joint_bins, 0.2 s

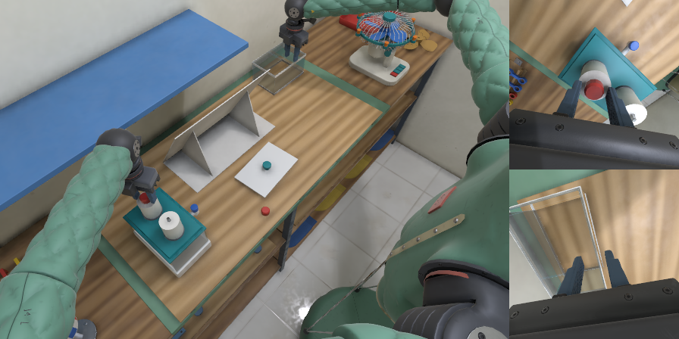R joints 92 64 -108 82 -87 74 -63, 823 -605 155, 0 0 -100, -99 16 0, 34. L joints 105 46 -115 104 96 -74 166, 778 237 244, 0 0 -100, -93 -36 0, 40. Torso joints 773. Base. Camera 278 432 1021, 33 -46 -82, -82 -57 0

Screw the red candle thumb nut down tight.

128 128 128 128 128 128 128 79 128 128 128 128 128 128 128 41 128 128 128 128
